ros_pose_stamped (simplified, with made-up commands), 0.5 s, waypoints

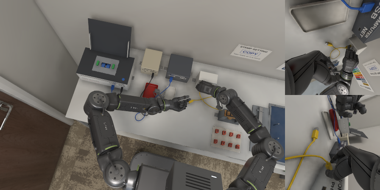R 623 -102 48, 55 4 -83, -1 100 4, 12, tips 13 22 104, 13 57 105, 5 36 59, -8 35 51, -18 33 47. L 506 -27 128, 49 -79 38, 1 43 90, 13, tips 13 -21 104, 12 -57 106, 6 -37 62, -9 -34 56, -18 -33 50. Base. Camera 140 138 1159, 30 7 -95, 24 -97 1
right_pose: {position: {x: 0.6228, y: -0.1024, z: 0.0479}, orientation: {x: -0.001, y: 0.957, z: 0.022, w: 0.288}}
right_gripper: {position: 0.0121}
right_thumb: {thumb_x: 0.0129, thumb_y: 0.0218, thumb_z: 0.1040}
right_index: {index_x: 0.0131, index_y: 0.0569, index_z: 0.1054}
right_middle: {middle_x: 0.0054, middle_y: 0.0359, middle_z: 0.0592}
right_ring: {ring_x: -0.0080, ring_y: 0.0345, ring_z: 0.0511}
right_little: {little_x: -0.0181, little_y: 0.0333, little_z: 0.0466}
left_pose: {position: {x: 0.5060, y: -0.0266, z: 0.1280}, orientation: {x: 0.516, y: 0.214, z: 0.130, w: 0.819}}
left_gripper: {position: 0.0134}
left_thumb: {thumb_x: 0.0129, thumb_y: -0.0210, thumb_z: 0.1044}
left_index: {index_x: 0.0124, index_y: -0.0574, index_z: 0.1055}
left_middle: {middle_x: 0.0057, middle_y: -0.0367, middle_z: 0.0618}
left_ring: {ring_x: -0.0086, ring_y: -0.0340, ring_z: 0.0557}
left_little: {little_x: -0.0181, little_y: -0.0326, little_z: 0.0500}
base: {forward: 0.0000, left: 0.0000, turn_left: 0.000}

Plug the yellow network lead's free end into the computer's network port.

right_pose: {position: {x: 0.6068, y: -0.1043, z: 0.0719}, orientation: {x: -0.005, y: 0.957, z: 0.027, w: 0.289}}
right_gripper: {position: 0.0127}
right_thumb: {thumb_x: 0.0130, thumb_y: 0.0214, thumb_z: 0.1041}
right_index: {index_x: 0.0131, index_y: 0.0569, index_z: 0.1056}
right_middle: {middle_x: 0.0054, middle_y: 0.0362, middle_z: 0.0621}
right_ring: {ring_x: -0.0080, ring_y: 0.0338, ring_z: 0.0558}
right_little: {little_x: -0.0178, little_y: 0.0331, little_z: 0.0489}
left_pose: {position: {x: 0.5067, y: -0.0263, z: 0.1287}, orientation: {x: 0.517, y: 0.213, z: 0.131, w: 0.819}}
left_gripper: {position: 0.0127}
left_thumb: {thumb_x: 0.0132, thumb_y: -0.0202, thumb_z: 0.1042}
left_index: {index_x: 0.0125, index_y: -0.0564, index_z: 0.1055}
left_middle: {middle_x: 0.0056, middle_y: -0.0368, middle_z: 0.0620}
left_ring: {ring_x: -0.0086, ring_y: -0.0340, ring_z: 0.0551}
left_little: {little_x: -0.0179, little_y: -0.0326, little_z: 0.0501}
base: {forward: -0.0002, left: 0.0005, turn_left: 0.000}
